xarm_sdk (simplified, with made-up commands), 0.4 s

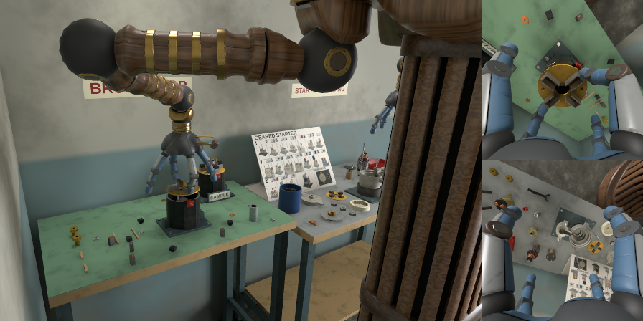R 390 -636 1060, 0 0 -100, 44 90 0, 195, tips 0 -110 179, 109 0 179, 0 109 179, -109 0 179. L 556 331 952, 0 0 -100, -100 5 0, 95, tips 0 56 179, 115 0 177, 0 -58 179, -116 0 177. Base. Camera -393 791 1373, 77 -56 -31, -58 -81 3
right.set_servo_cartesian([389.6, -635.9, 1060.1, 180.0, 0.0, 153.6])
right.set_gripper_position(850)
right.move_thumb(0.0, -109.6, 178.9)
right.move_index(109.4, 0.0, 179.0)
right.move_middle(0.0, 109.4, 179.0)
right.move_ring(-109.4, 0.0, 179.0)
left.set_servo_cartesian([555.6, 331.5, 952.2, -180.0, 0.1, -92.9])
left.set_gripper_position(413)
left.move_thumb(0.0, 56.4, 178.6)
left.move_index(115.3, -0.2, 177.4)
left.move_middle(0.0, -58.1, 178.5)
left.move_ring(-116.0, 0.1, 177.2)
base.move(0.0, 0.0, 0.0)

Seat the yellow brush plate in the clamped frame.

right.set_servo_cartesian([389.7, -635.9, 1060.1, 179.9, 0.0, 153.6])
left.set_servo_cartesian([556.3, 332.1, 945.2, -180.0, 0.1, -92.9])
left.set_gripper_position(350)
left.move_thumb(0.0, 39.9, 174.6)
left.move_index(115.2, -0.2, 177.5)
left.move_middle(0.0, -34.1, 172.5)
left.move_ring(-115.9, 0.1, 177.3)
